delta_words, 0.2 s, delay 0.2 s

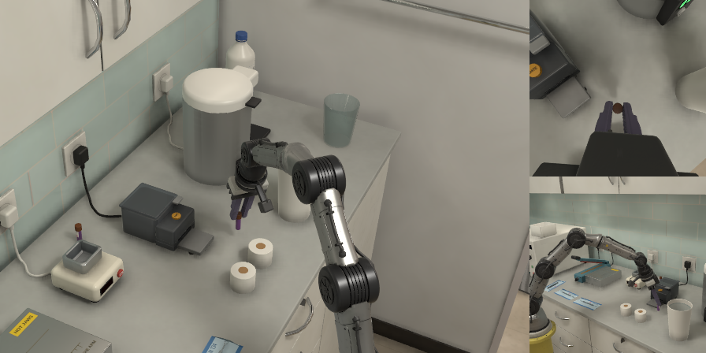R 5 1146 1416, -13 94 32, 92 0 39, 15. Camera 1222, 3 59 81, 100 -6 0

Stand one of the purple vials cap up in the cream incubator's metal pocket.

R left 41 up 72 near 18 ccw 5 close 3
